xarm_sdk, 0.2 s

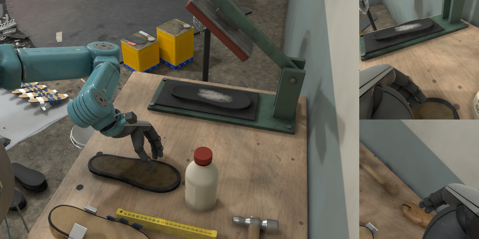R 539 -189 248, 0 0 -100, 100 0 0, 96, tips 15 -12 123, 21 106 124, 4 106 125. L 509 243 73, 50 -25 -83, -6 -96 26, 33, tips 15 -23 124, 21 -71 125, 4 -71 125. Camera 725 -310 726, -20 72 -66, 97 26 0
right.set_servo_cartesian([539.4, -189.1, 247.5, 180.0, 0.0, 90.0])
right.set_gripper_position(850)
right.move_thumb(15.0, -12.0, 123.1)
right.move_index(21.2, 105.6, 124.3)
right.move_middle(4.0, 106.3, 125.3)
left.set_servo_cartesian([508.8, 243.1, 72.7, 162.6, -30.0, 5.2])
left.set_gripper_position(291)
left.move_thumb(14.8, -23.1, 124.1)
left.move_index(20.8, -71.1, 125.2)
left.move_middle(4.1, -70.8, 125.2)

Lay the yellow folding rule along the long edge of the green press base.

right.set_servo_cartesian([539.6, -189.2, 247.3, 180.0, 0.0, 90.0])
left.set_servo_cartesian([525.8, 201.3, 76.1, 165.4, -23.9, 4.1])
left.move_thumb(14.8, -22.9, 124.1)
left.move_index(20.8, -71.1, 125.1)
left.move_middle(4.1, -70.7, 125.3)
